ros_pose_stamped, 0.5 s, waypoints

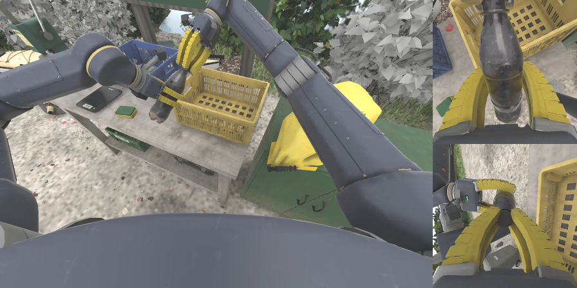R 587 126 1205, -56 54 -63, 51 -37 -77, 17. L 537 176 1123, 50 -38 -78, -66 -75 -6, 57. Camera 91 2 1473, 56 2 -83, 3 -100 0
right_pose: {position: {x: 0.5865, y: 0.1264, z: 1.2046}, orientation: {x: -0.814, y: -0.390, z: 0.151, w: 0.403}}
right_gripper: {position: 0.0171}
left_pose: {position: {x: 0.5375, y: 0.1760, z: 1.1227}, orientation: {x: 0.877, y: -0.345, z: 0.321, w: 0.092}}
left_gripper: {position: 0.0575}

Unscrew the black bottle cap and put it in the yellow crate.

right_pose: {position: {x: 0.5870, y: 0.1261, z: 1.2053}, orientation: {x: -0.512, y: -0.745, z: -0.073, w: 0.422}}
right_gripper: {position: 0.0032}
left_pose: {position: {x: 0.5374, y: 0.1757, z: 1.1232}, orientation: {x: 0.876, y: -0.345, z: 0.321, w: 0.099}}
left_gripper: {position: 0.0525}
